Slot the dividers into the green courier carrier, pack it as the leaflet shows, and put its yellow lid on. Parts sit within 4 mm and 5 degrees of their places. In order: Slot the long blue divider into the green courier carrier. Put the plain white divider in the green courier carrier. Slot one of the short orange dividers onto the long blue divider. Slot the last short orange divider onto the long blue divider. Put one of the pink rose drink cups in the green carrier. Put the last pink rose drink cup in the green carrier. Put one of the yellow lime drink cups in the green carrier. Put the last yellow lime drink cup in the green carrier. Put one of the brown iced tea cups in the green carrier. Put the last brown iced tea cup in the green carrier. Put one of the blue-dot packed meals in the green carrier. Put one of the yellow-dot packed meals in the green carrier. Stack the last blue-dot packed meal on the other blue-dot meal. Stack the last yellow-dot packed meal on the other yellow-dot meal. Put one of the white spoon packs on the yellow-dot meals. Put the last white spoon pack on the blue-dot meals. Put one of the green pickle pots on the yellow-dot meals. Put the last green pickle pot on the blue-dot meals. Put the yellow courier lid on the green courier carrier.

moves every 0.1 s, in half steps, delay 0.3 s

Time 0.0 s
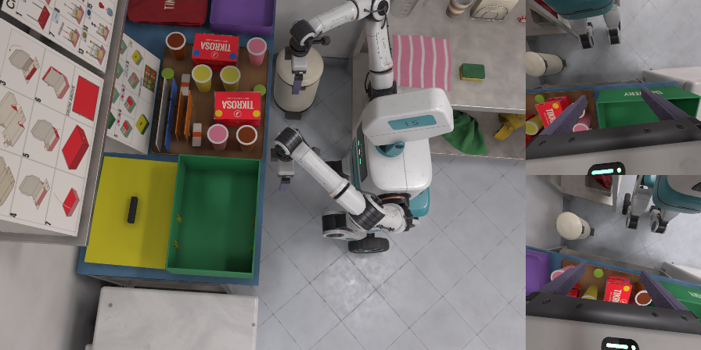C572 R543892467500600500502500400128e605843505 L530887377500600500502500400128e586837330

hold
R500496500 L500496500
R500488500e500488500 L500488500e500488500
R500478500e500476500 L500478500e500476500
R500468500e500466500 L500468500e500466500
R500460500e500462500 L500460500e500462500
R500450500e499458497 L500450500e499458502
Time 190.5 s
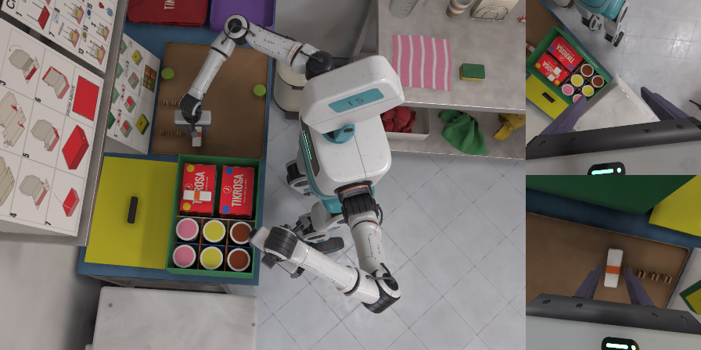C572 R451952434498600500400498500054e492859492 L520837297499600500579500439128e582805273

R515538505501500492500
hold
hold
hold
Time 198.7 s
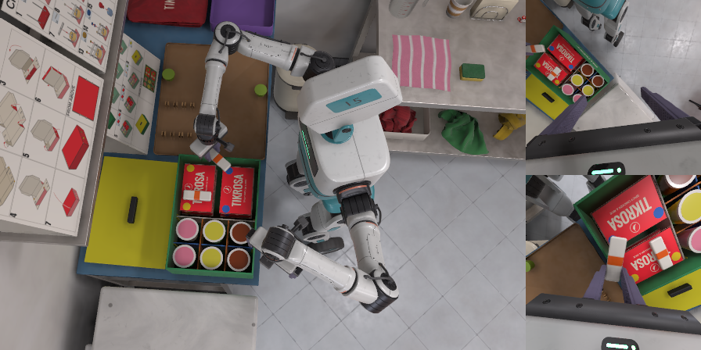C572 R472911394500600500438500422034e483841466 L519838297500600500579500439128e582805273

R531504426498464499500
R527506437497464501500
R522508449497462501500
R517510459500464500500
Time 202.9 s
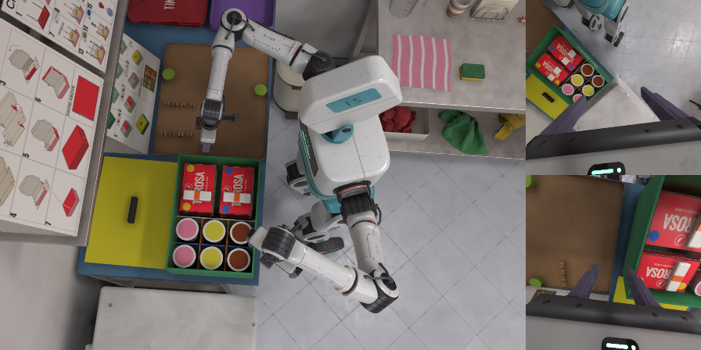C572 R462916418485599501494500400070e492845490 L519838297500600500579500439128e582805273

R458516600502500507500e551508560
R459516598502500507500e551506554
R457516597501500509500
R458516600501502509500
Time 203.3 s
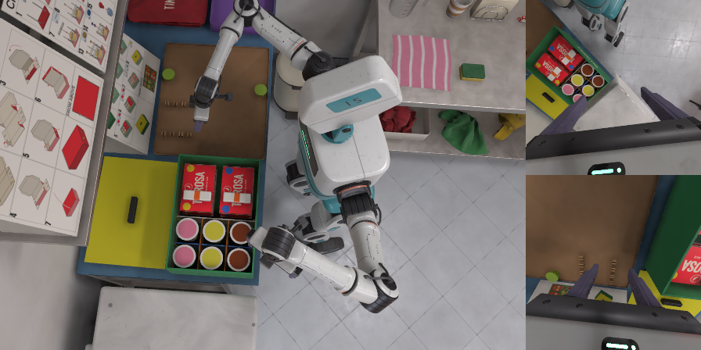C572 R454920437479598501494499400070e500848502 L519838297500600500579500439128e582805273

R459516598501502509500
R457516597503500510500
R459516598501500509500
R459516598501500509500
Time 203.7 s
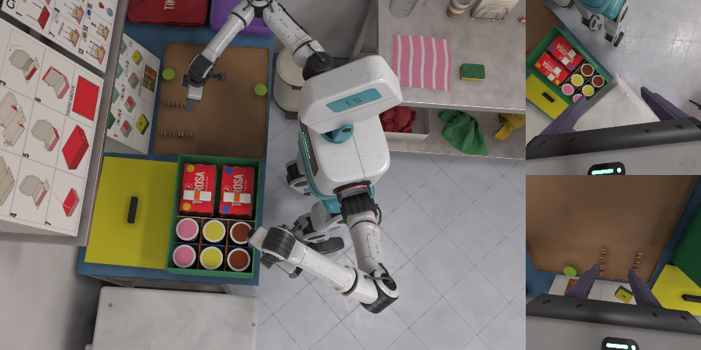C572 R445923459474597501494499400070e511850513 L519838297500600500579500439128e582805273

R457518597501502509500
R456526593501502509500
R455534586501500509500
R461544563502500507500
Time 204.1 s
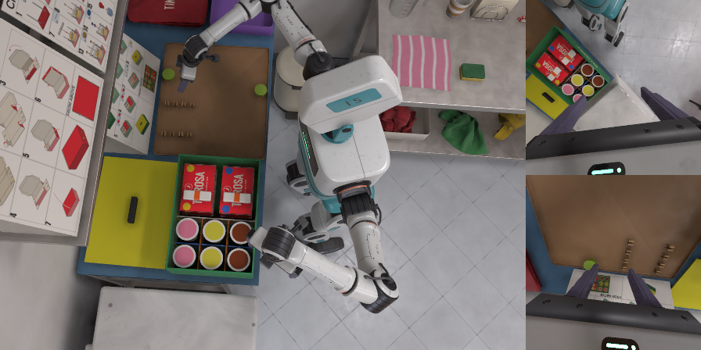C572 R436927480468595501494500400070e520852519 L519838297500600500579500439128e582805273

R467548539
R476540519e481502489
R487526506
R494512500
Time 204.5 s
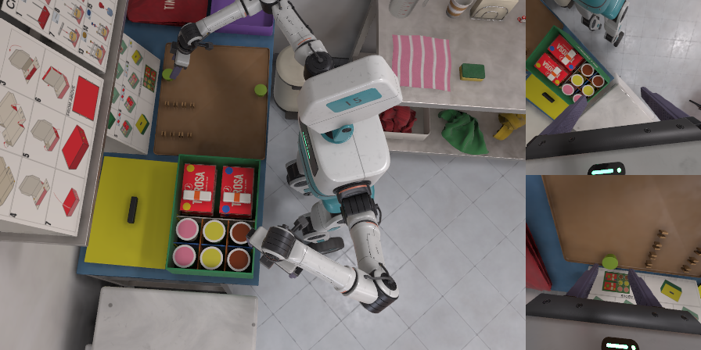C572 R427935497463593502494500400070e521854520 L519838297500600500579500439128e582805273

hold
hold
hold
R493520502
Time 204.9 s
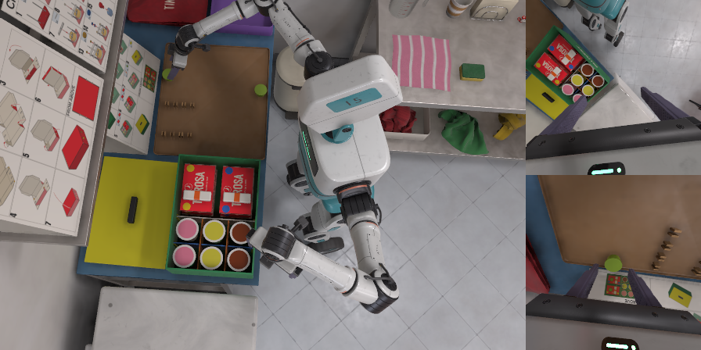C572 R424940498463593502494500400070e518855518 L519838297500600500579500439128e582805273

R485542501499500502500
R481552500
R480550502
R485540501
R489528500500500500477
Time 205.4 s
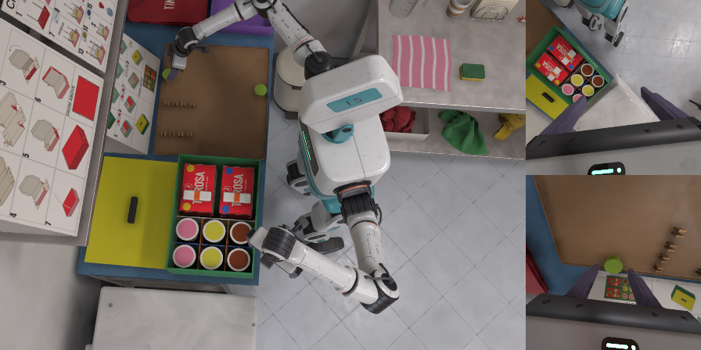C572 R422946499463593502494500400070e514857516 L519838297500600500579500439128e582805273

R492516499
R496506501
hold
hold
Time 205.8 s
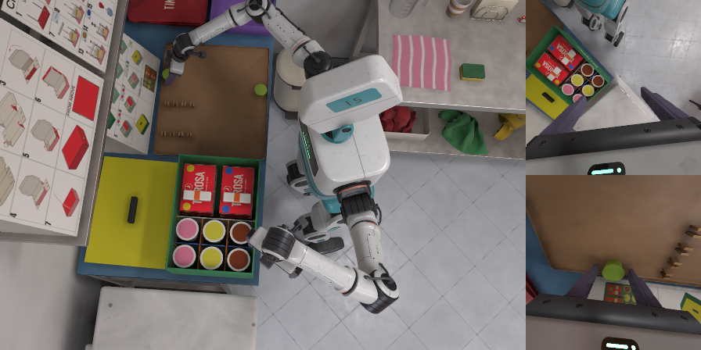C572 R419954499463593502494500400070e511860513 L519838297500600500579500439128e582805273

hold
hold
R500500500500500500497
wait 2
R500472500
R501440496
R507414481
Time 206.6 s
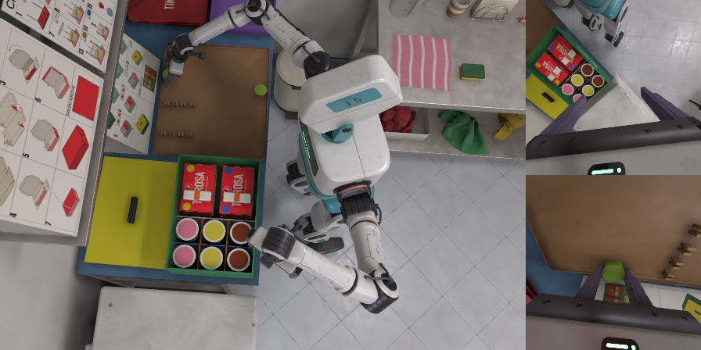C572 R419955499463593502494500400050e511860512 L519838297500600500579500439128e582805273

R511406462
R519414441500506500500
R525428424500514500500e498474499 Le499500502
R528444410500516500500e485474488
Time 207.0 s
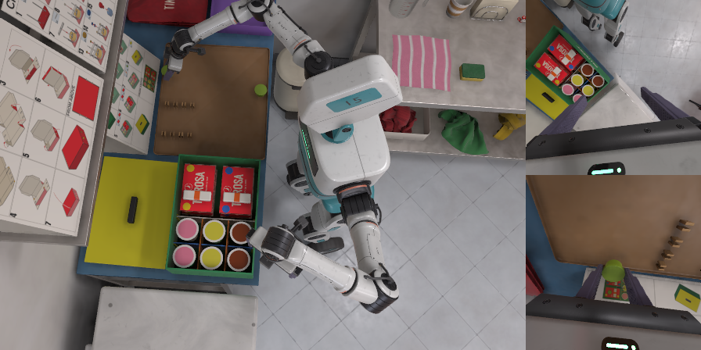C572 R419943497462593502494500400050e513857515 L519838297500600500579500439128e582805273

R530456403501514498500e476484483
R534468399501512498500e470488477
R533476395500512500500
R533480395500512500500
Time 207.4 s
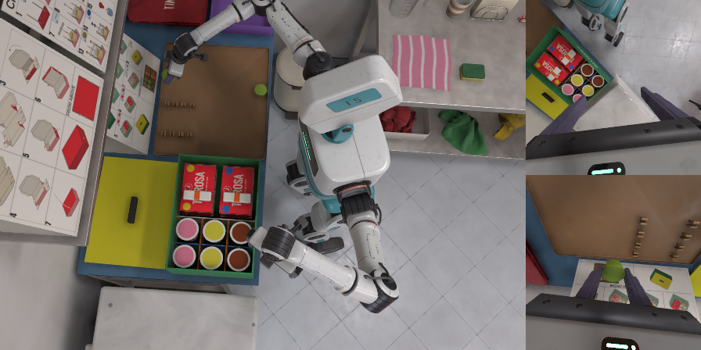C572 R424927481462592505486500401050e514851515 L519838297500600500579500439128e582805273

R533482395499514497500
R533482395499514497500
R536482394500512500500e447482434
R535482396500512500500e449482429
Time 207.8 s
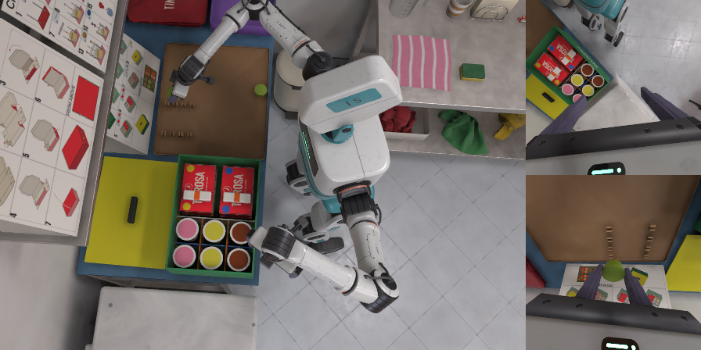C572 R432920456463592510475500403050e503848506 L519838297500600500579500439128e582805273

R533482395498514499500e452482421
R533482395498514499500
R535480396500512500500
R533480395500510500500
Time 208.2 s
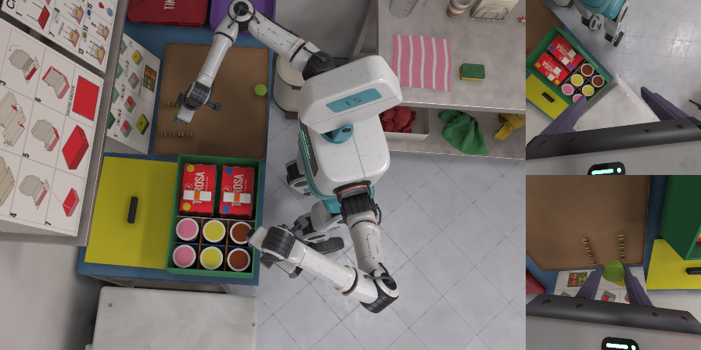C572 R440916433464592514465500406050e492845490 L519838297500600500579500439128e582805273

R533482395498510499500
R533486395498510499500
R532488397500510500500
R532492405500510500500
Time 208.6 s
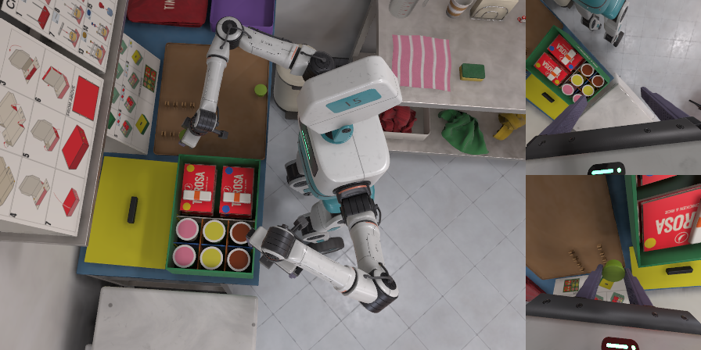C572 R446913413465592517458500409050e485843475 L519838297500600500579500439128e582805273

R527498418498512499500
R520508443498510499500
R512514466500508500500
R505512485
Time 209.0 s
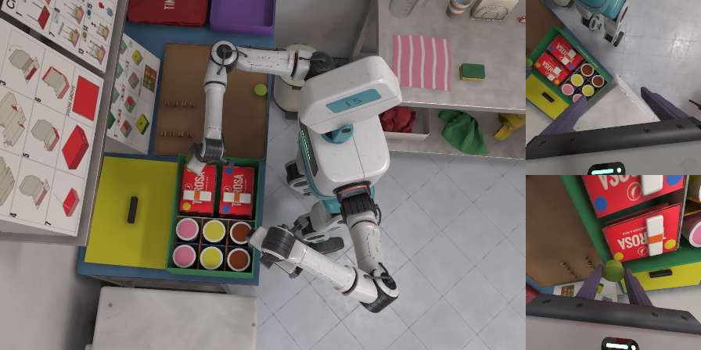C572 R453910391467592519450501413050e482841452 L519838297500600500579500439128e582805273

hold
hold
hold
hold
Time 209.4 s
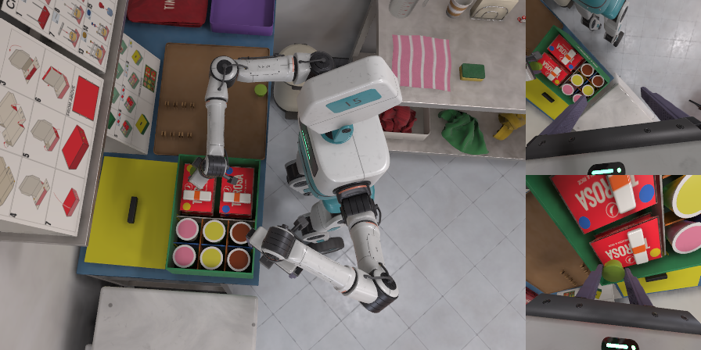C572 R456912382469593522445501417050e482843442 L519838297500600500579500439128e582805273

R498512499497500501500
R496526499
R498540499
R500544500
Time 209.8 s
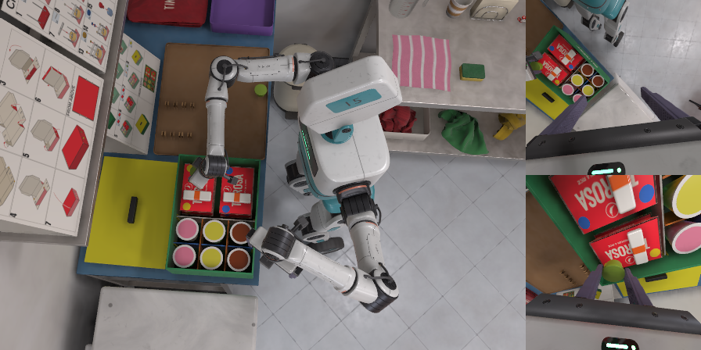C572 R456912382469593521445500416050e482843443 L519838297500600500579500439128e582805273

R500538500
R500528500
R500522500
R500518500500500500510
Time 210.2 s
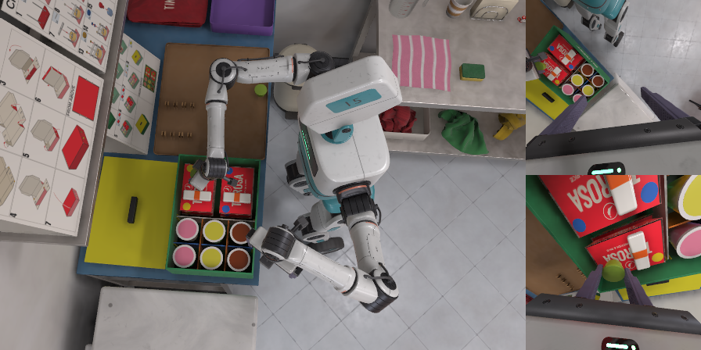C572 R456920382468593520445499417050e482847442 L519838297500600500579500439128e582805273

R501514498
hold
R500502500
hold
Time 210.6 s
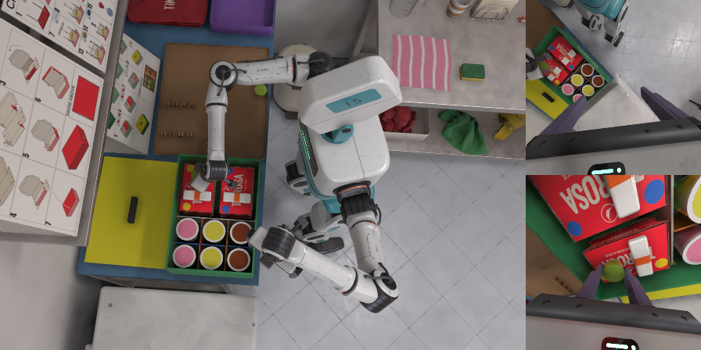C572 R456926382468593520445500417050e482850442 L519838297500600500579500439128e582805273

hold
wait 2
R508476496
R515452495
R518436509499498497500
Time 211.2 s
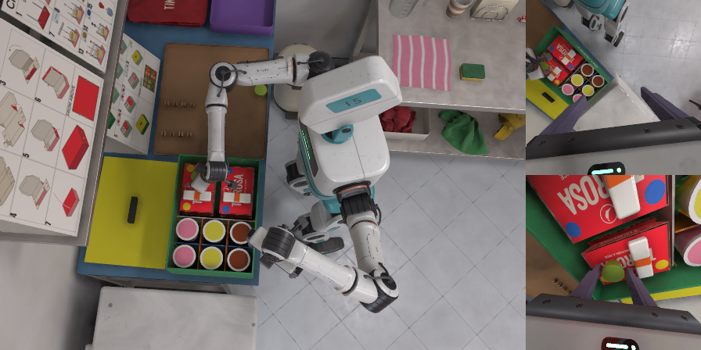C572 R456926382468593520445500417060e482850442 L519838297500600500579500439128e582805273

R522432533498496493504
R533452563496490488500
R543478583495484483506
R547498595496484482500
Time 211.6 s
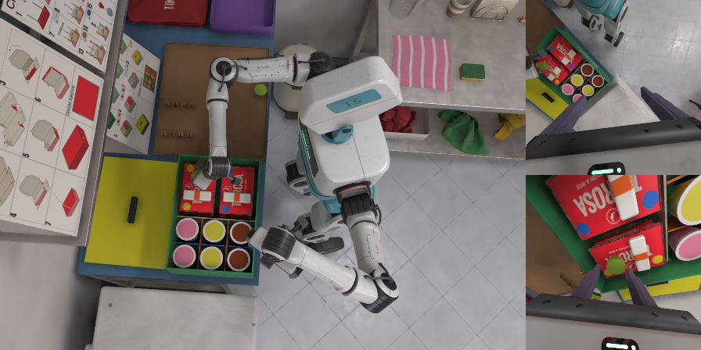C572 R459915383469593519446500416060e482846443 L519838297500600500579500439128e582805273

R549510596497488484500
R549518596497490484500
R547522595497488484503
R547524595497488484500
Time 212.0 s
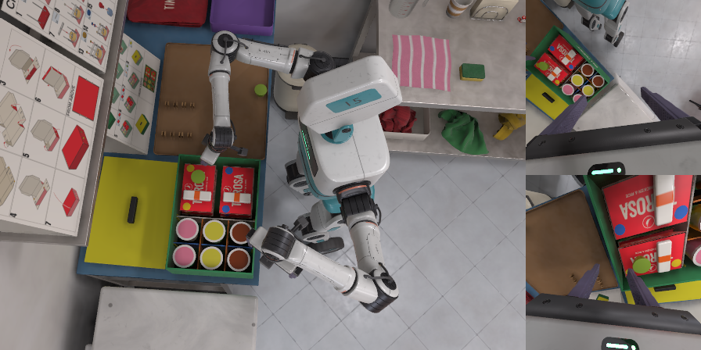C572 R470911404479597512456502410066e484843470 L519838297500600500579500439128e582805273

R549526596497488484500
R549524596497488484500e566514602
R549522594497486484500e575512594
R549522594495486483500e587516590
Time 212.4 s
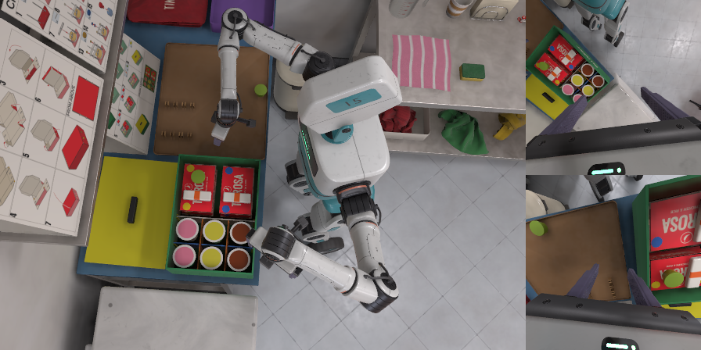C572 R480916424489599507465503406069e494848494 L519838297500600500579500439128e582805273

R549524594496488482500
R547524595497488484500
R547524595498488487500
R548524593498490487500
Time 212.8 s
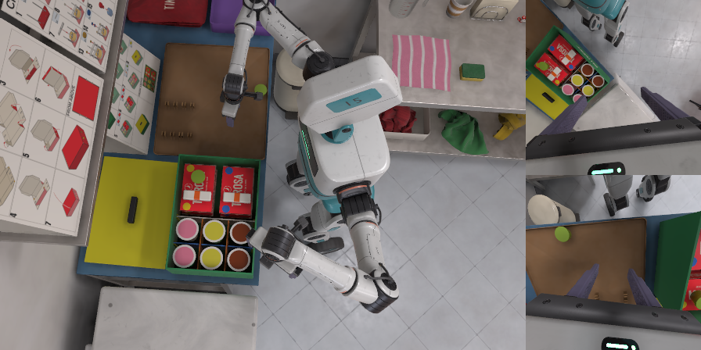C572 R489921442498600503474503404069e508850510 L519837297500600500579500439128e582805273

R548528593498490487500
R549536590496488486500
R546542584496486486500e589504517
R541546570496486486500e562504509
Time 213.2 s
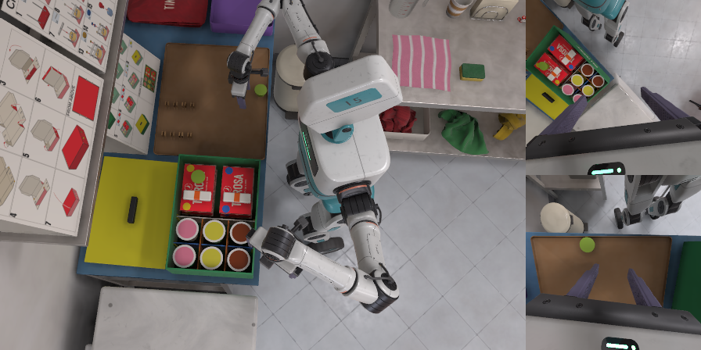C572 R500926463509600501482502402069e531853525 L519838297500600500579500439128e582805273

R535546551498490489500e536502506
R523540531500494494500e516498503
R512530513e504498501
R505516504e497500501
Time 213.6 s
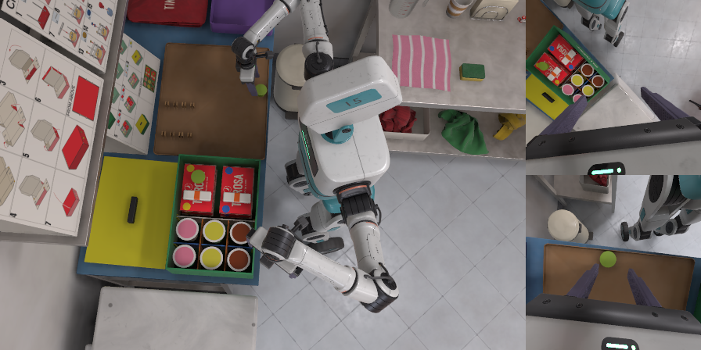C572 R510936480519598498492500400069e551854529 L519838297500600500579500439128e582805273

Re497500501
hold
hold
R503520499
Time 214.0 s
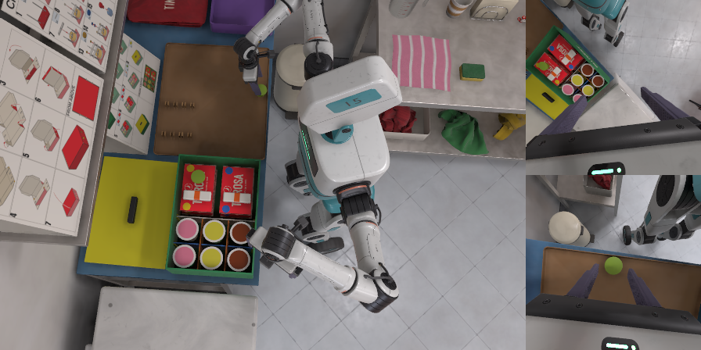C572 R512941482521598499494500400069e554853529 L519838297500600500579500439128e582805273

R507542498
R511552500
R511550500
R509540499
R506528500500500500478
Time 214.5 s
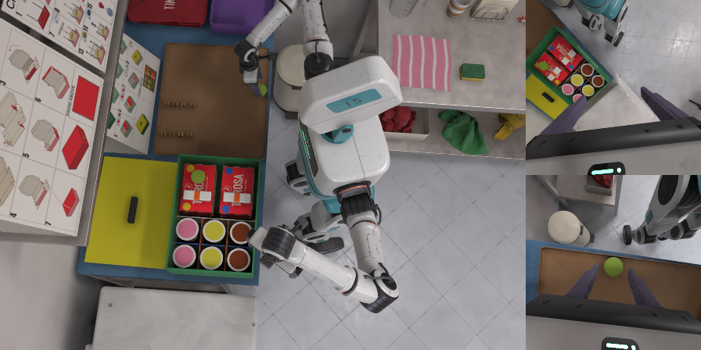C572 R513947482521598499494500400069e551853529 L519838297500600500579500439128e582805273

R503516499
hold
R500502500
hold
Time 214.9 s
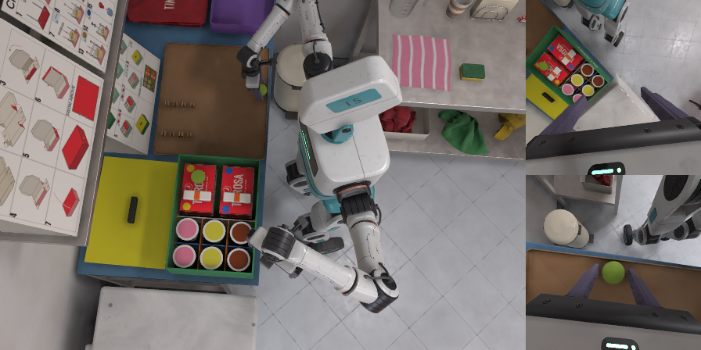C572 R515954482521598499494500400069e549853529 L519838297500600500579500439128e582805273

hold
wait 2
R500474500
R499444497
R498420482e524500504
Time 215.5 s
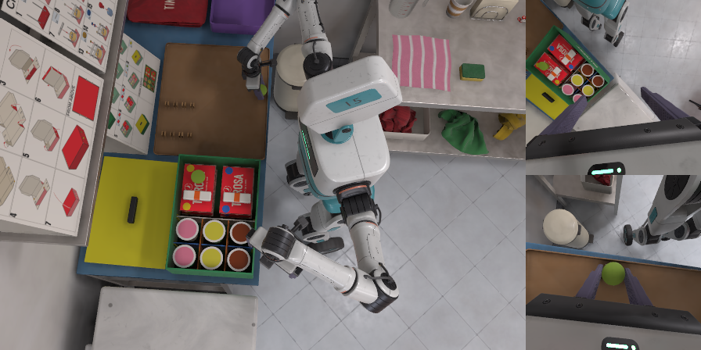C572 R515955482521598499494500400050e548854529 L519838297500600500579500439128e582805273

R493410466501502498500e505506498
R483414447501510498500e472508496
R476426430499520497500
R473440414499524497500
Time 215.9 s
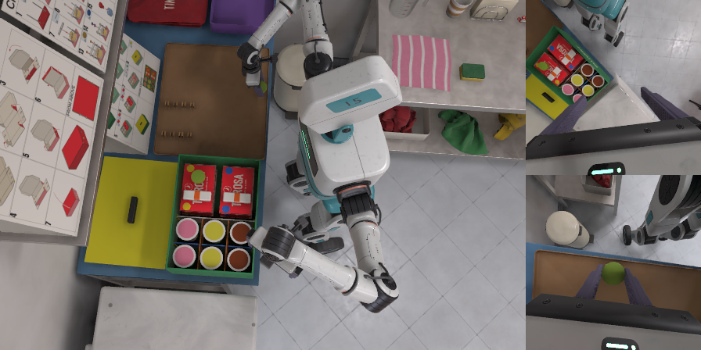C572 R515942479520598499494500400050e553854529 L519838297500600500579500439128e582805273

R474452406500524500500
R479464399500522500500
R484470395498520499500
R487474393498522499500
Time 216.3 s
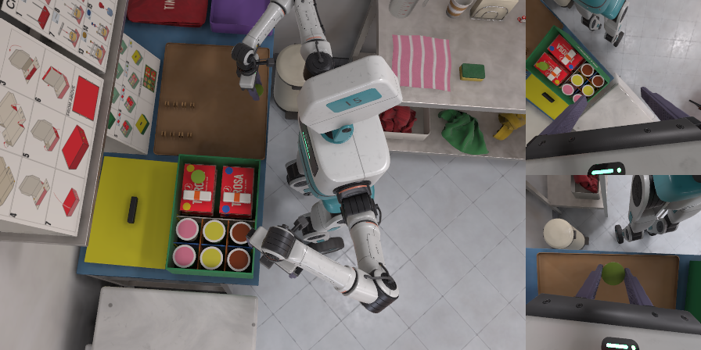C572 R510928466521598497481500402050e542854528 L519838297500600500579500439128e582805273

R488478392497524501500e404486441
R485480393497524501500e411482434
R480480395497522501500e417484428
R478478395498522499500e424482422
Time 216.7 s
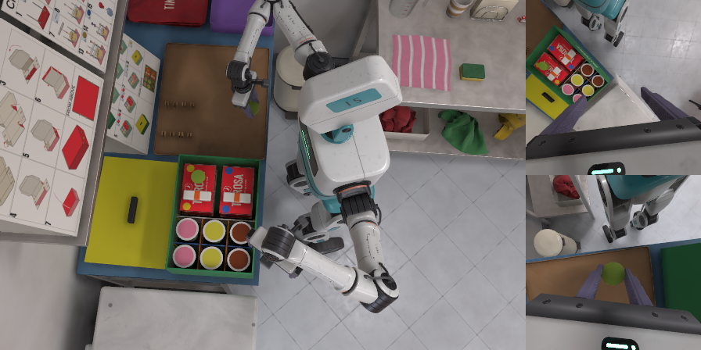C572 R506921444520598494466501406050e519852518 L519838297500600500579500439128e582805273

R478478395498522499500
R478480395497520501500
R478480395497518501500
R477482396497518501500
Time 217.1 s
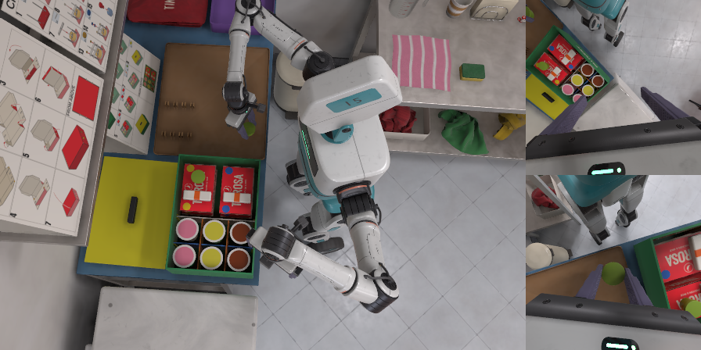C572 R502916418518598490448501414050e495847497 L519838297500600500579500439128e582805273

R477484396497518501500
R478490405497520501500
R482498419497522501500e484488433
R486508444497518501500
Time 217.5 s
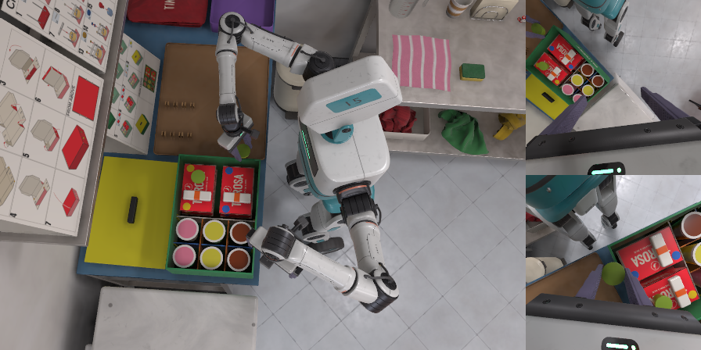C572 R498912398517598488438501422050e487845481 L519838297500600500579500439128e582805273

R491512467499514502500
R495510485
hold
hold
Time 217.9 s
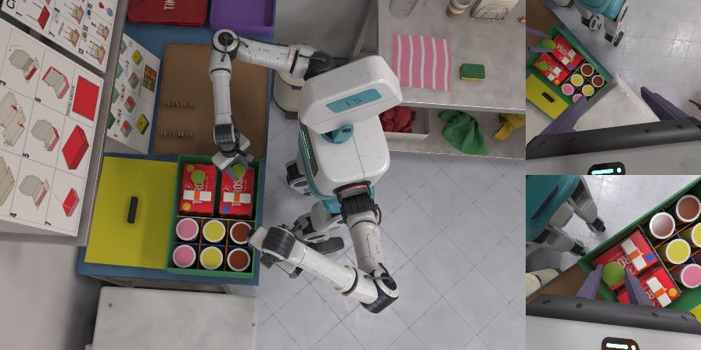C572 R494912379514598485426500432050e483844464 L519838297500600500579500439128e582805273

hold
hold
R500512500
R500528500
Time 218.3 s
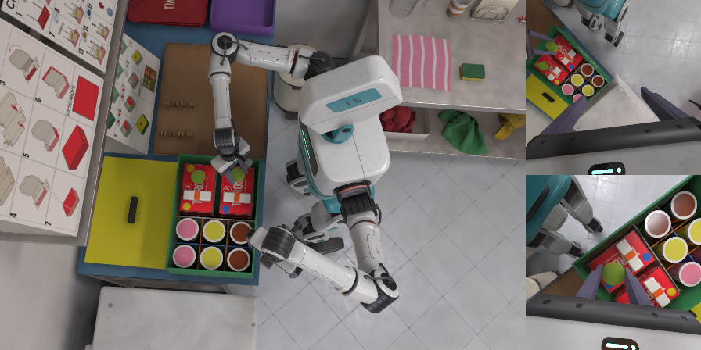C572 R493913378513598484425500434050e482844464 L519838297500600500579500439128e582805273

R500540500
R499544502
R500538500
R500528500
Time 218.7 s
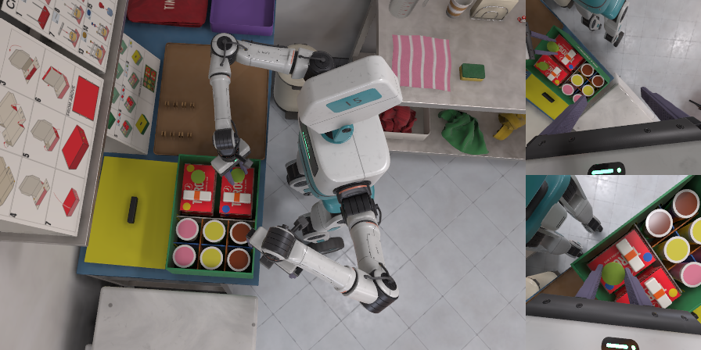C572 R493917378514598485425500434050e482847463 L519838297500600500579500439128e582805273

R500522500
R498520499500500500510
R500514500
R500506500
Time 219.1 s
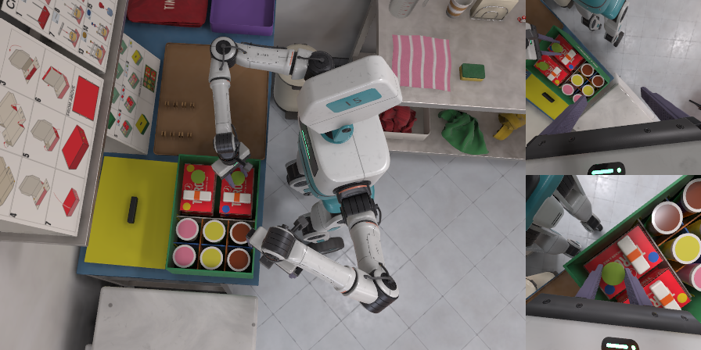C572 R493924378514598485425500434050e482850463 L519838297500600500579500439128e582805273

R500502500
hold
hold
hold
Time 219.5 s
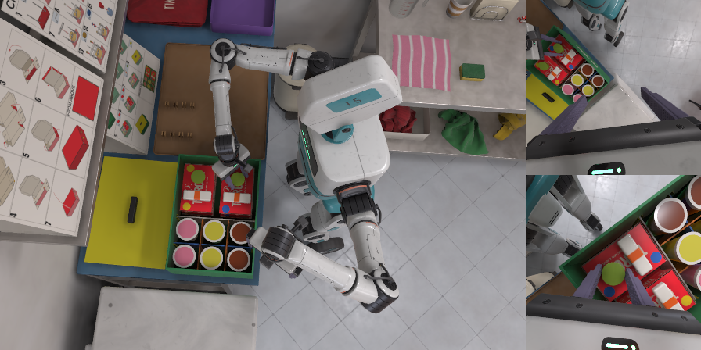C572 R493927378514598485425500434060e482851463 L519838297500600500579500439128e582805273

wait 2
R497478503
R494454506
R495442507
R499442502
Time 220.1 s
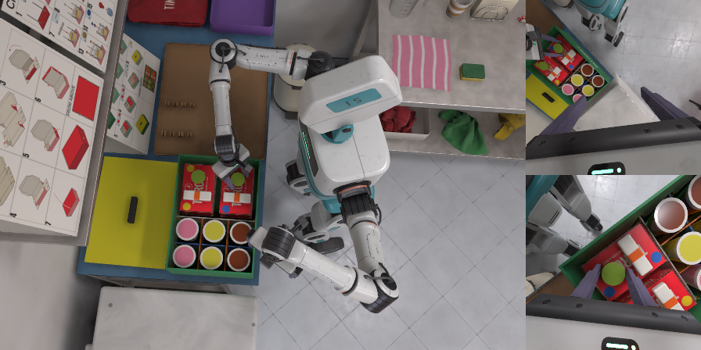C572 R493925378514598485425500434060e482851463 L519838297500600500579500439128e582805273

R500452500
R500466500
R500482500
hold
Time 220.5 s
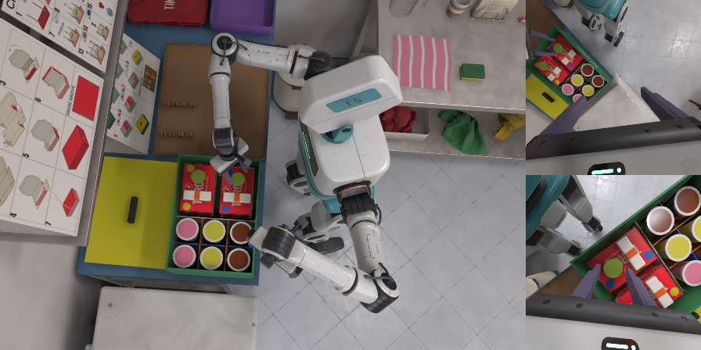C572 R492914379513598484425500434060e482846465 L519838297500600500579500439128e582805273

hold
hold
B500500503
B500500512
B500500524
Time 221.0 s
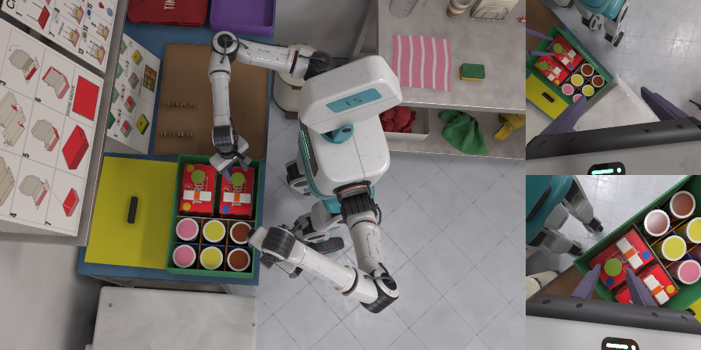C572 R492911379514598485425500434060e483844465 L519838297500600500579500439128e582805273

R501500498 B500500536
L503500499 B500500547
R501500498 L503500499 B500500557
B500500564
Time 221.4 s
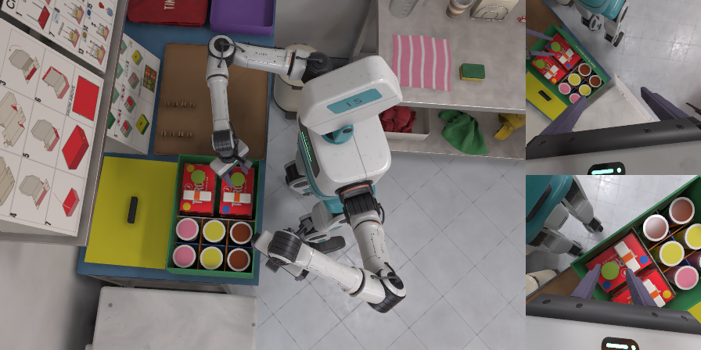C572 R493911375514598485429500430060e480844461 L524838294500600500582500443128e586805273

L503500499500498500500 B500500570
B500500574
B500500576
B500500576
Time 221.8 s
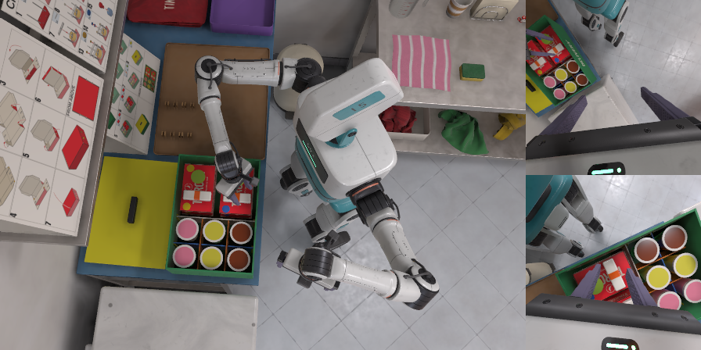C572 R499911359517598488442500418060e471844443 L544838285500600500591500459128e607805275

B500500573
B500500569
R500500500 B500500562
B500500554
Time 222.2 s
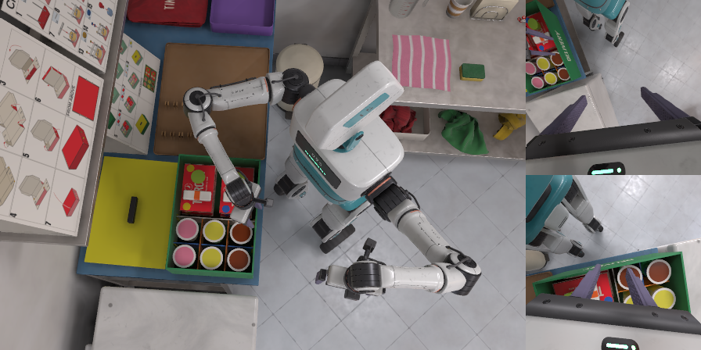C572 R511911338519598493465500406060e462844409 L574838278500600500599500484128e640805287

L498500499 B500500543
B500500532
B500500520
R497500501 L497500501 B500500509
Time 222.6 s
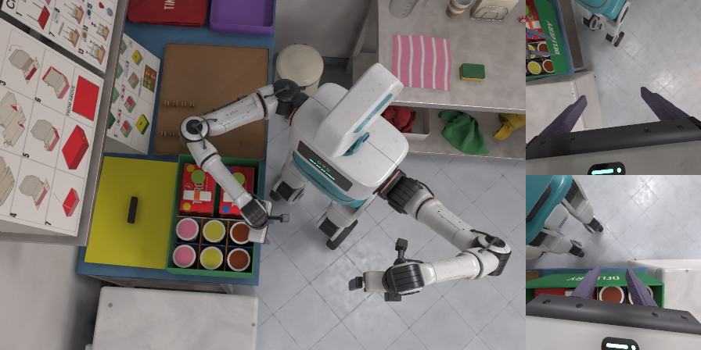C572 R521911327520598496480500402060e462844392 L592838278500600500600500499128e654805295

L497500501500502500500
hold
hold
hold
